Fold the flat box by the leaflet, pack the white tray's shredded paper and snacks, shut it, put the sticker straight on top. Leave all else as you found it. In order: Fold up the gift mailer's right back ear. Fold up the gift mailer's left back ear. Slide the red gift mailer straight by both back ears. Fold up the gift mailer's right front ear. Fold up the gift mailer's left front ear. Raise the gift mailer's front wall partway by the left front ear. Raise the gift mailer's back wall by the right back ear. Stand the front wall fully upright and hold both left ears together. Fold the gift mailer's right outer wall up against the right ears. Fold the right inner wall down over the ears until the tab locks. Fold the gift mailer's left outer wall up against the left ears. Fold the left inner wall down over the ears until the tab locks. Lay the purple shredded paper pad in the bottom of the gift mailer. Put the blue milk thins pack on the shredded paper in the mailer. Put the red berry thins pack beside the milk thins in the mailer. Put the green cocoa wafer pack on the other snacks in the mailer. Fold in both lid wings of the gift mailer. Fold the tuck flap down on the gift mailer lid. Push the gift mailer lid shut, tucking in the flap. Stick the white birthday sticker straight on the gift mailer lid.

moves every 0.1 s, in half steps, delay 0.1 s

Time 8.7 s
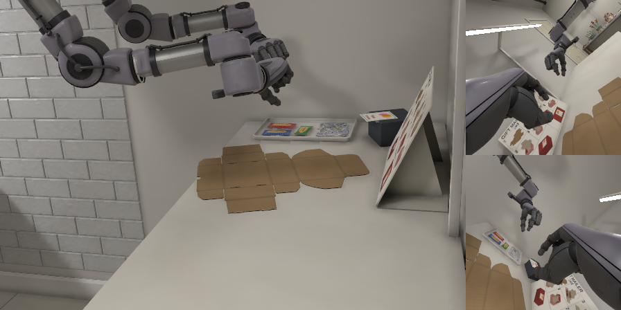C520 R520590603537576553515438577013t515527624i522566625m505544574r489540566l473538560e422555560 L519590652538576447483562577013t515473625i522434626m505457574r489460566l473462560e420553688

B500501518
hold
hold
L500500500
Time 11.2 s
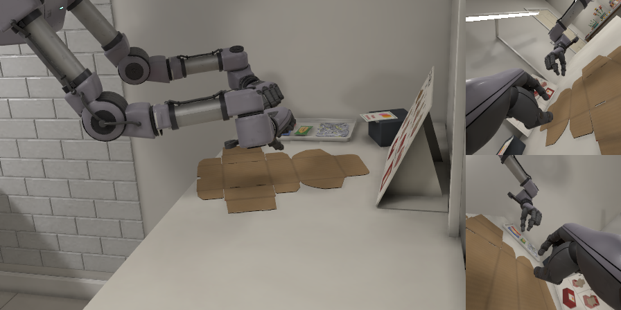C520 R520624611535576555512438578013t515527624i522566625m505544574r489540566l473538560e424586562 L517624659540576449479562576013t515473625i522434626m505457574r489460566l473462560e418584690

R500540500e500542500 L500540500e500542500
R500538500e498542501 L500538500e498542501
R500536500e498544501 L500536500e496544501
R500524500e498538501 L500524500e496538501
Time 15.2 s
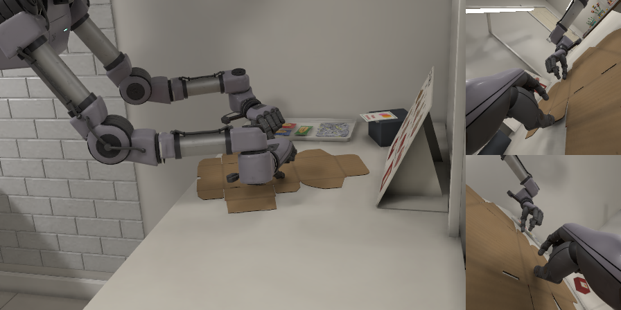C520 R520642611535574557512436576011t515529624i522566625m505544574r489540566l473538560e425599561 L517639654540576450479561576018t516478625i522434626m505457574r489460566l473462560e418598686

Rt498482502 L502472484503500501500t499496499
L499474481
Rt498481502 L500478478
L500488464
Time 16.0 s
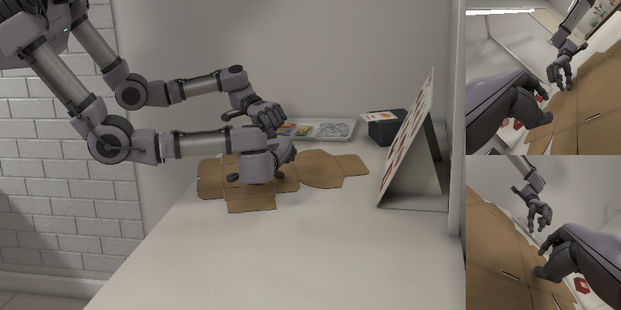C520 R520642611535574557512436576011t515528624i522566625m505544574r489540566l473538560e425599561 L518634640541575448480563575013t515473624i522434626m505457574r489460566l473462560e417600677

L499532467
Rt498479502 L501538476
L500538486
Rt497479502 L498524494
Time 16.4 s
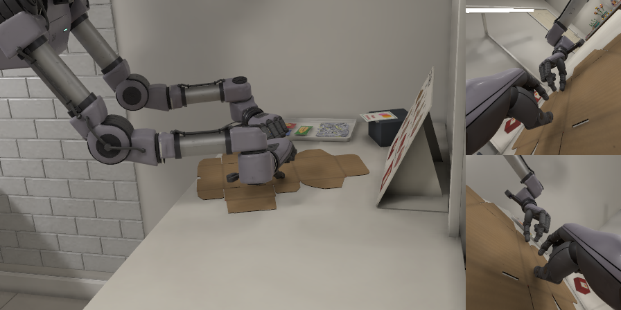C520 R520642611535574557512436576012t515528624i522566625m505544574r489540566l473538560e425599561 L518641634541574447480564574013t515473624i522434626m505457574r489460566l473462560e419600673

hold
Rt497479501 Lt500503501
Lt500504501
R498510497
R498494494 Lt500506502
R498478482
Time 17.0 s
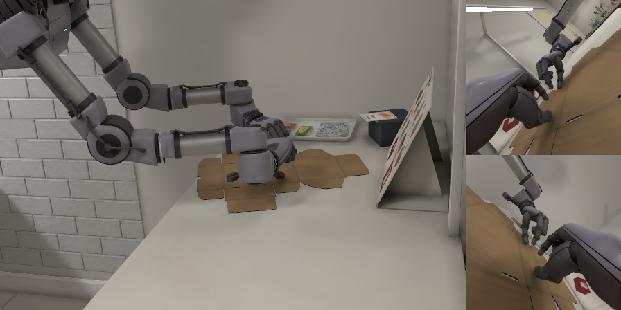C520 R520642611535574557512436576012t515527625i522566625m505544574r489540566l473538560e425599561 L518643634541574447480564574009t515470624i522434626m505457574r489460566l473462560e419599672

R501480447497498499500 Lt500507502
R503490414t499493499 Lt500508501
R506496405496500501500t501505500
R505502417t502515499 Lt501509501
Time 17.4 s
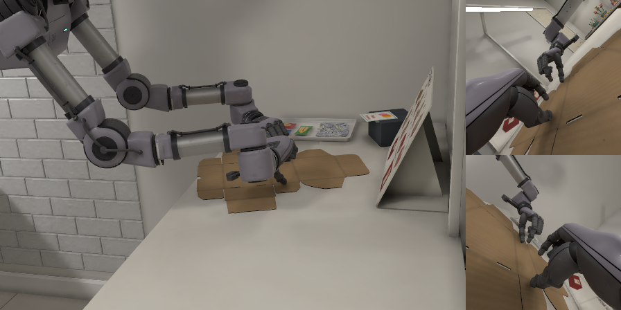C520 R520638601535575556512437577032t512508625i522566625m505544574r489540566l473538560e425600554 L518643634541574447480564574010t515470624i522434626m505457574r489460566l473462560e419599672

R503510440498500501500t502517499
R502516460
R500522478t501506499 Lt501509502
R498522487
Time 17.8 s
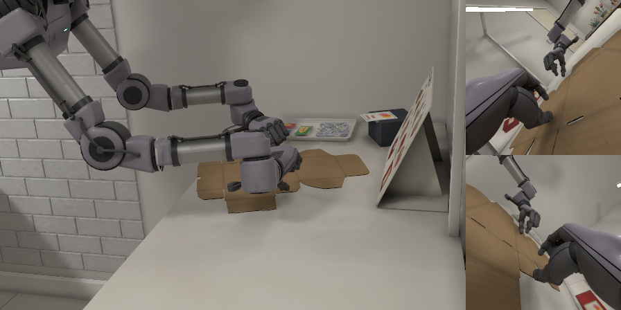C520 R521640587535576555512438578016t515524625i522566625m505544574r489540566l473538560e427598545 L518642633541574447480564574011t515471624i522434626m505457574r489460566l473462560e419599672

R497516499 Lt500510502
R498506511 Lt500510501
R498504518t500499501 L497508499t500510501
R497504521t500498501
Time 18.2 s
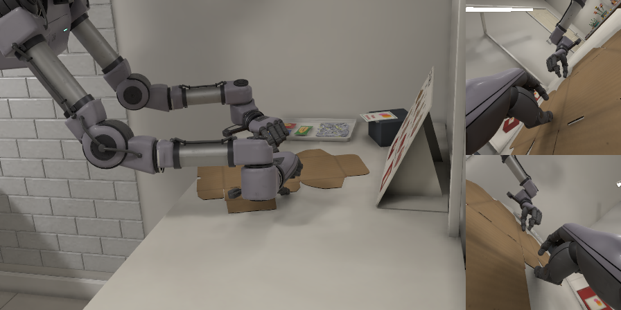C520 R521643586535576555512438578012t515528623i522566625m505544574r489540566l473538560e428597545 L518642633541574447480564574011t515472624i522434626m505457574r489460566l473462560e419599672

R498502516
R498502511500500500500 Lt500511502
R497502509t501498501
R498500508
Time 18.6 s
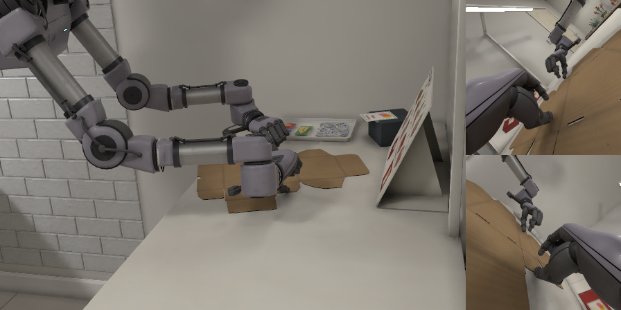C520 R521642588535576554512439578014t514526624i522566625m505544574r489540566l473538560e427598547 L518642633541574447480564574012t515472624i522434626m505457574r489460566l473462560e419599672

R497496507t502500501
R497488507
R498480508t502503500
R498476508t502505499 Lt500512501
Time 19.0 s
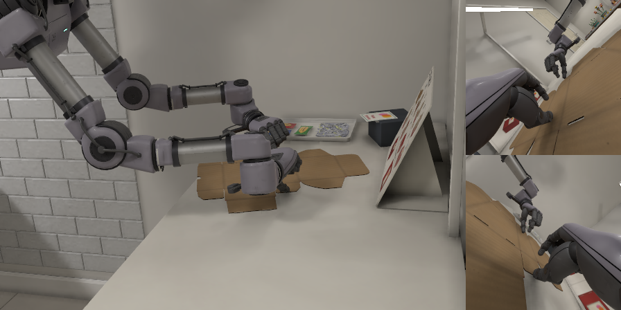C520 R521641589535576554512439578017t514522626i522566625m505544574r489540566l473538560e426598547 L518642633541574447480564574011t515472624i522434626m505457574r489460566l473462560e419599672

R497472514500500500500t503506499
R498470518498500501500t503508498 Lt500512501
R498472526498500501500
R497478531t503509498
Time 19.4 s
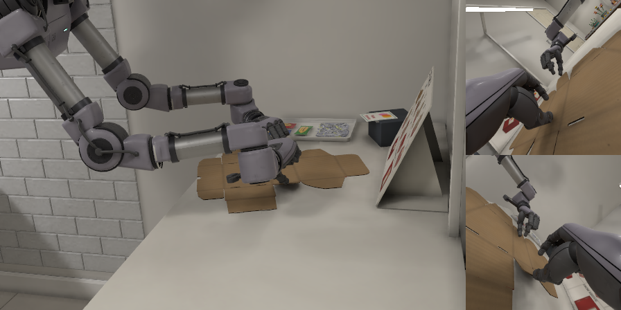C520 R521635590535577553512440579017t514522625i522566625m505544574r489540566l473538560e425599548 L518642633541574447480564574012t515473624i522434626m505457574r489460566l473462560e419599672

R496492544503500501500t503509498
R494506559507500500500
R492522568510500501500t503503500
R495520554509500499500t499497501
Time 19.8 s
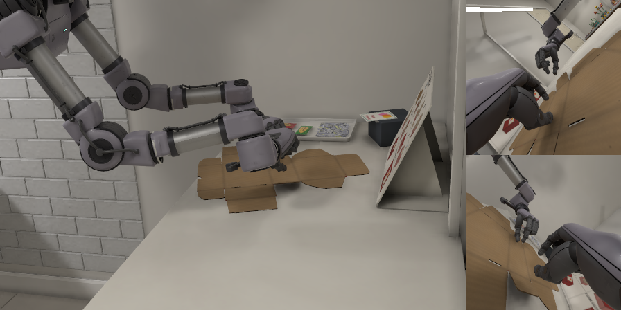C520 R520633599535577554512439578009t517531623i522566625m505544574r489540566l473538560e424600554 L518642633541574447480564574013t515473624i522434626m505457574r489460566l473462560e419599672

R495526539t498496501
R495532532t498496501
R497534524502500499500
R497534514 Lt501512502
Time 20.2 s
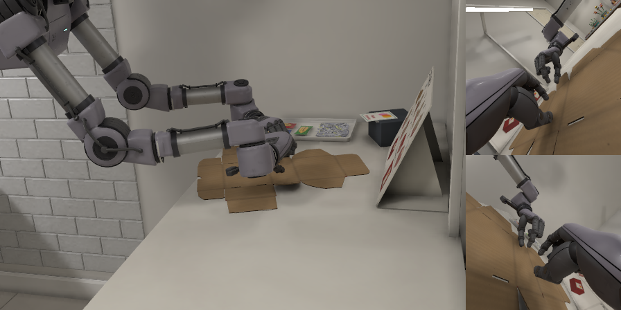C520 R520638609535574557512436576012t515528624i522566625m505544574r489540566l473538560e424600560 L518642633541574447480564574012t515473624i522434626m505457574r489460566l473462560e419599672

R499522506
hold
hold
Rt500496501 Lt500512502
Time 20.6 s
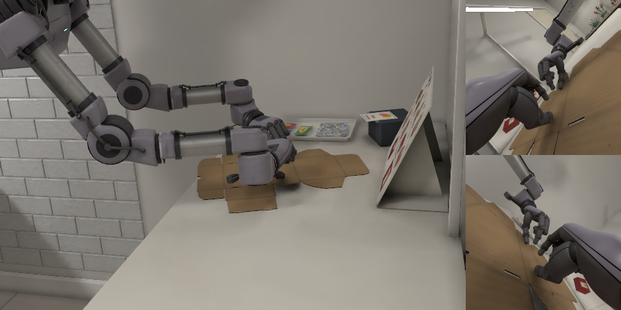C520 R520642610536574557512436576010t515530624i522566625m505544574r489540566l473538560e425599561 L518642633541574447480564574012t515473624i522434626m505457574r489460566l473462560e419599672

R497500499
R498488497t500495501
R499472488
R503462457497498502500t500498500
R505464425494498502500t500501500
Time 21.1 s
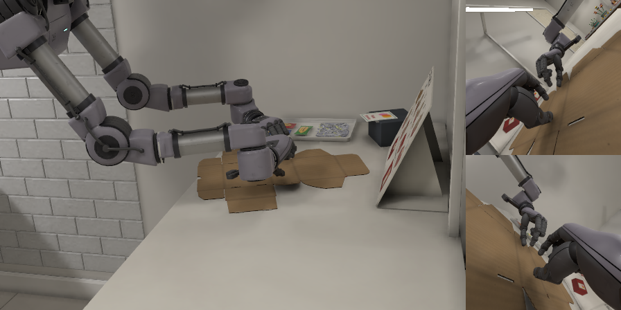C520 R520637607535574557512436576015t515525625i522566625m505544574r489540566l473538560e424600558 L518642633541574447480564574012t515472624i522434626m505457574r489460566l473462560e419599672

R506478407496500501500 Lt500514502
R505492406
R503518426498500501500
R502540446 Lt500513501
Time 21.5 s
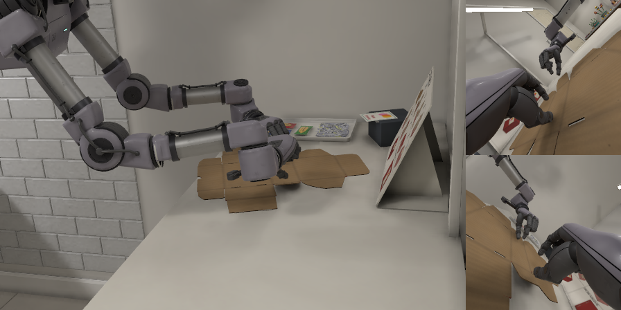C520 R521635590535576555512438578013t515526625i522566625m505544574r489540566l473538560e425599548 L518642633541574447480564574012t515473625i522434626m505457574r489460566l473462560e419599672

R501540483
R498528511
R497514521
R496504519
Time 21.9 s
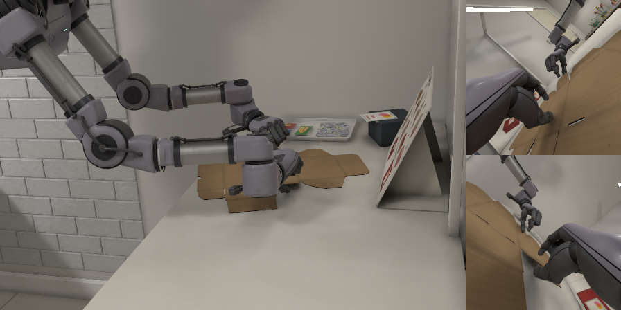C520 R521642588534576555512438578013t515526625i522566625m505544574r489540566l473538560e428597546 L518642633541574447480564574012t515473625i522434626m505457574r489460566l473462560e419599672

R498500516 Lt500514501
R498498516
R498490516
R497480517
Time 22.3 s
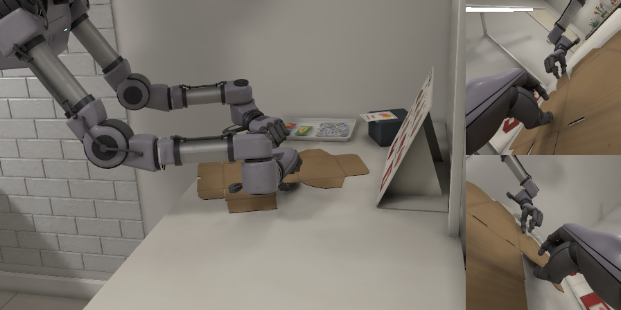C520 R521641591534576555512439578013t515526625i522566625m505544574r489540566l473538560e427598549 L518642633541574447480564574013t515473624i522434626m505457574r489460566l473462560e419599672

R497474517
R496474519497500499500
R498476526
R497480531t500501499 Lt501513501
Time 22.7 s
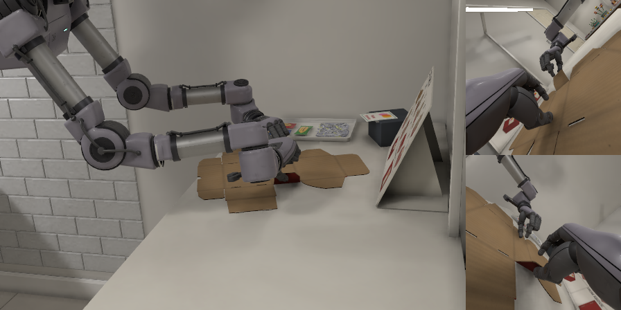C520 R521636595535577554512440579014t515526625i522566625m505544574r489540566l473538560e425599550 L518642633541574447480564574013t515473624i522434626m505457574r489460566l473462560e419599672

R497488531
R495494532503500501500t500502499
R496504537507500500500 Lt501512502
R494514542509500499500
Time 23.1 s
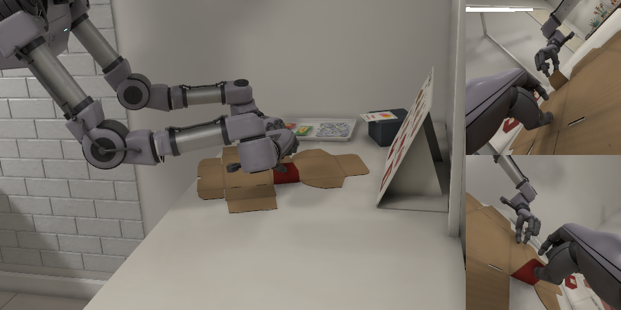C520 R520634601535576555512439578013t515526624i522566625m505544574r489540566l473538560e424600555 L519642633541574447480564574013t515474624i522434626m505457574r489460566l473462560e419599672

R495524539
R495532532 Lt501511502
R496538522
R497538514t501500501
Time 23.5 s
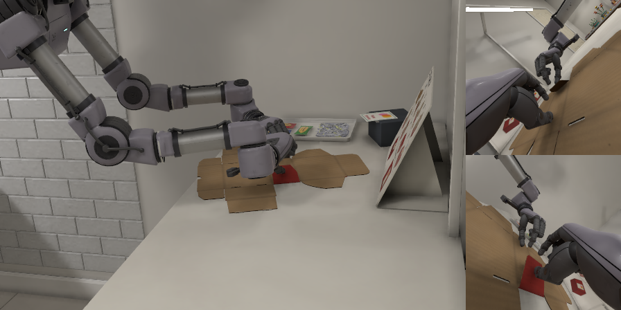C520 R520639609535574557512436576012t515528624i522566625m505544574r489540566l473538560e425600560 L519642633542574447480564574012t515473624i522434626m505457574r489460566l473462560e419599672

R499524506
R497514502t501496502
Rt501493502 Lt500511501
Rt501490502
Rt501489502 L496506501
Rt501487503 L496490505
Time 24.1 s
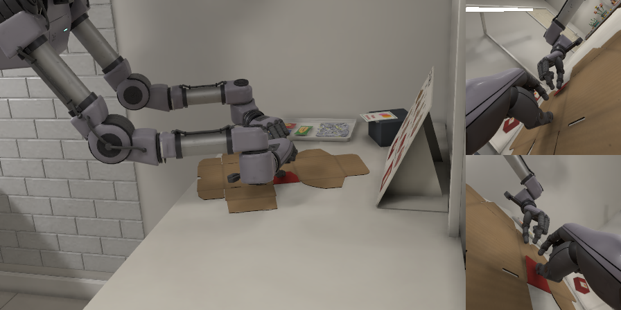C520 R520642610535574557511436576005t515534623i522566625m505544574r489540566l473538560e426599561 L519642633541574447480564574013t515473624i522434626m505457574r489460566l473462560e419599672

Rt501486503 L496476515
Rt501484503 L494476552t500507501
Rt501483503 L493488587503500501500t500494500
Rt501482503 L492498597506500501500t500491499
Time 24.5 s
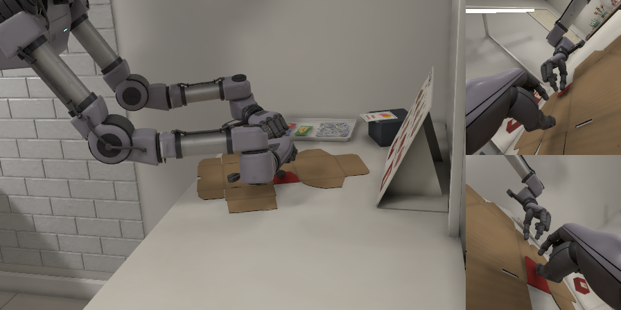C520 R520642610535574557511436576006t515533623i522566625m505544574r489540566l473538560e426599561 L518638637541574447480564574023t515483625i522434626m505457574r489460566l473462560e418600675

R495512503t501482503 L493502584t500491499
Rt501481503 L494510559501500502500
Rt501480503 L496516541
Rt501480503 L497522524
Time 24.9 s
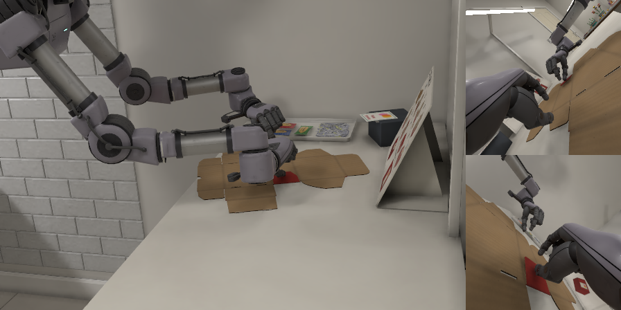C520 R520642610535574557511436576008t515531623i522566625m505544574r489540566l473538560e426599561 L517639656541576449479562576014t515474625i522434626m505457574r489460566l473462560e418598688

Rt501479502 L497524514
Rt501478502 L497516499
Rt501478502 L498506489
Rt501477502 L499504484
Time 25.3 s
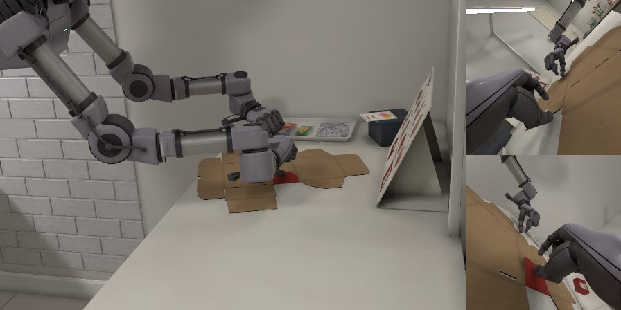C520 R520641610535574557511436576009t516530624i522566625m505544574r489540566l473538560e426599561 L517643658541576449479562576012t515472624i522434626m505457574r489460566l473462560e420597688

L499504484t500501500
Rt500476502 L498502487
L497504485t500501500
Rt500476502 L498504487
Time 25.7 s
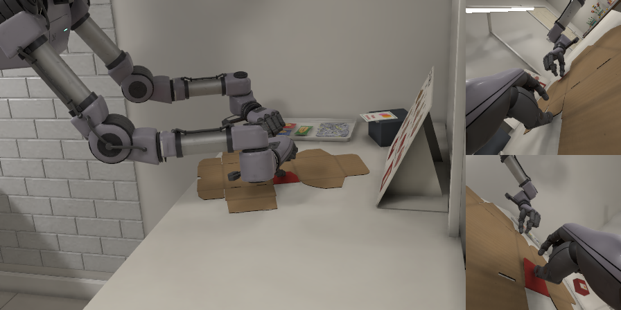C520 R520641611536574557511436576011t516529624i522566625m505544574r489540566l473538560e426599561 L517643656541576449479562576013t514474624i522434626m505457574r489460566l473462560e419597687

L498504487
Rt500476502 Lt502498500
Rt500475502 Lt502497500
Lt502496500
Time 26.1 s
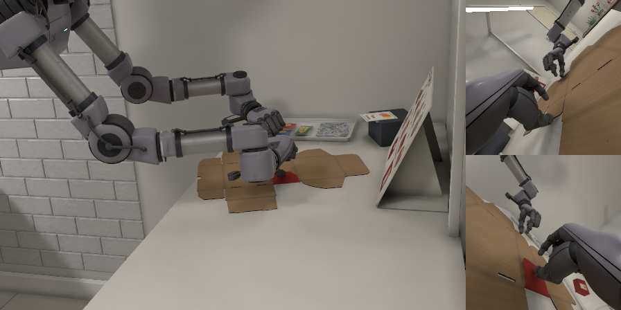C520 R520641611536574557511436576012t515528624i522566625m505544574r489540566l473538560e426599561 L517642655541577450479561576016t514476624i522434626m505457574r489460566l473462560e419598686

Rt500475502 Lt502495500
Rt500475502 Lt503495500
L498504489t503494500
Rt500474501 L498502489497500499500
Rt500474501 L498496489t503493499
L499490488t504493499
L498484487t504491499
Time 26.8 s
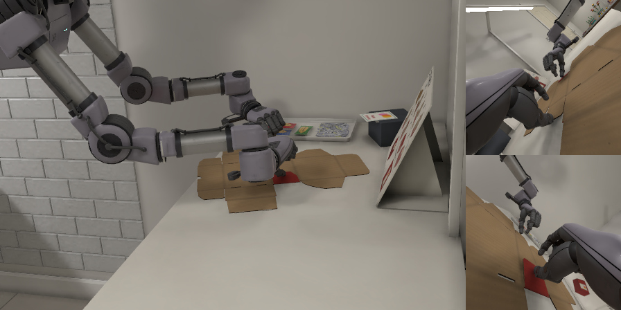C520 R520641611535574557511436576011t515528624i522566625m505544574r489540566l473538560e426599561 L517642655541577450479561577017t514477625i522434626m505457574r489460566l473462560e419598686

L498484487t504490498
L498490487t504488498
L498496489t504487497
Lt505486497
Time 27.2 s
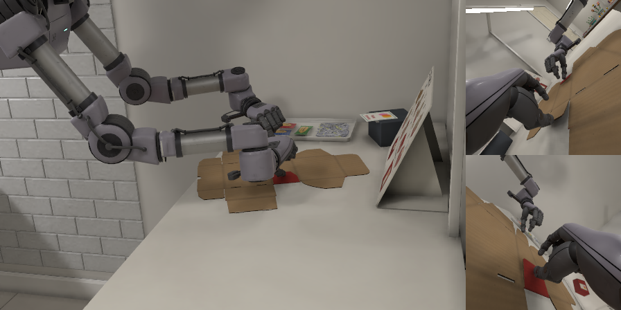C520 R520641611535574557511436576012t516528624i522566625m505544574r489540566l473538560e426599561 L517639654541577450479561577017t514478625i522434626m505457574r489460566l473462560e418599686

Rt499474501 Lt505486497
Lt505486497
Lt505486497
Lt505486497
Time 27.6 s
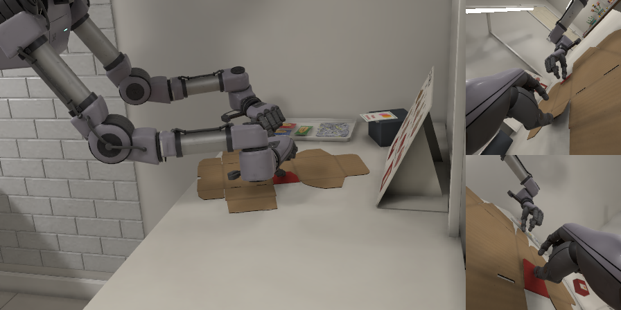C520 R520641611535574557511436576012t515528624i522566625m505544574r489540566l473538560e426599561 L517639655541577450479561577015t514476625i522434626m505457574r489460566l473462560e418599686

Rt499475500 L498500487t505486497
L499496484t505485497
L498492479
L499486474500500500500
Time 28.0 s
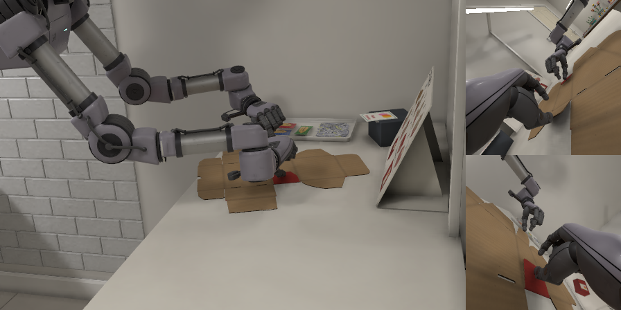C520 R520641611535574557511436576013t515527623i522566625m505544574r489540566l473538560e426599561 L517638655541577451479561577013t515473624i522434626m505457574r489460566l473462560e418599686

Rt500477502 L499484469t505487497
L497484466498500501500
Rt501478502 L497488466t505494498
L496490469t503501500
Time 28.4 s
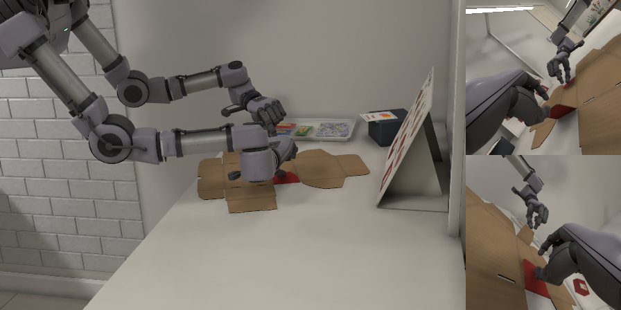C520 R521641611535574557511436576012t515528623i522566625m505544574r489540566l473538560e426599561 L518633649541577451479560577000t517459621i522434626m505457574r489460566l473462560e416600682

L497496471t502506502
L498500468497500499500t500508503
Rt500477503 L500508464494500499500t499509503
L500520460492500498500t498508502
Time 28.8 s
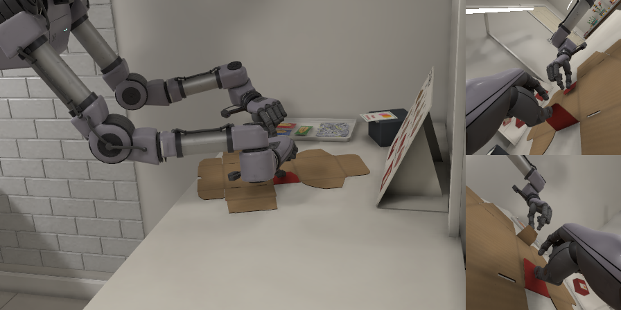C520 R521641611536574557511436576012t515528623i522566625m505544574r489540566l473538560e426599561 L518633643541576450479562576007t519467624i522434626m505457574r489460566l473462560e416601677

L500526460492500498500t498507501
L500530464t498505500
L499532474t498504500
Rt501476501 L499536481
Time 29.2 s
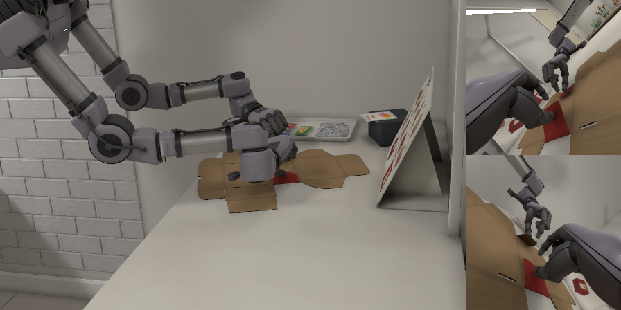C520 R520641610536574557511436576011t515529624i522566625m505544574r489540566l473538560e426599561 L518638635542574447480565574013t516474624i522434626m505457574r489460566l473462560e418600673

L498532489
Lt499501500
hold
L495508496
